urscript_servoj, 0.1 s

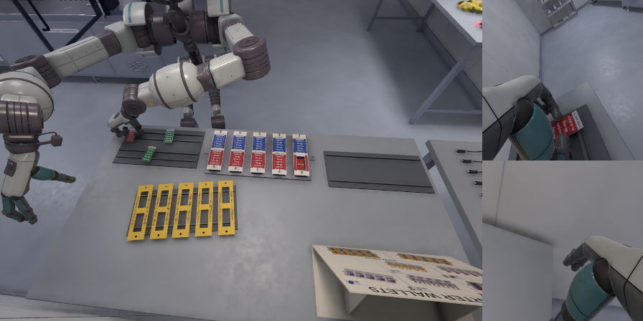R joints 131 45 -79 78 -122 87 -119, 948 -356 159, 0 0 -100, 86 -51 0, 119, tips 21 -14 152, 30 130 154, 6 130 154. L joints 139 14 -104 104 106 -40 -10, 588 -248 16, 0 0 -100, 7 100 0, 14, tips 24 -33 133, 26 -81 135, 9 -54 83. Torso joints 278. Base. Camera 1284 214 761, -57 2 -82, 8 100 -3
servoj([2.2839, 0.7789, -1.3818, 1.3592, -2.1360, 1.5186, -2.0851]) # right
rq_move(0) # right
set_thumb([0.021, -0.014, 0.152]) # right
set_index([0.030, 0.130, 0.154]) # right
set_middle([0.006, 0.130, 0.154]) # right
servoj([2.4240, 0.2508, -1.8082, 1.8202, 1.8419, -0.7013, -0.1694]) # left
rq_move(225) # left
set_thumb([0.024, -0.033, 0.133]) # left
set_index([0.026, -0.081, 0.135]) # left
set_middle([0.009, -0.054, 0.083]) # left
set_torso([0.278])
set_base([0.000, 0.000, 0.0000])

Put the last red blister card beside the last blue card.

servoj([2.2892, 0.7793, -1.3802, 1.3615, -2.1352, 1.5231, -2.0853]) # right
set_middle([0.006, 0.130, 0.155]) # right
servoj([2.4572, 0.2717, -1.7807, 1.8269, 1.8865, -0.7327, -0.1864]) # left
rq_move(233) # left
set_thumb([0.024, -0.036, 0.133]) # left
set_index([0.026, -0.078, 0.134]) # left
set_middle([0.009, -0.055, 0.081]) # left
set_torso([0.276])
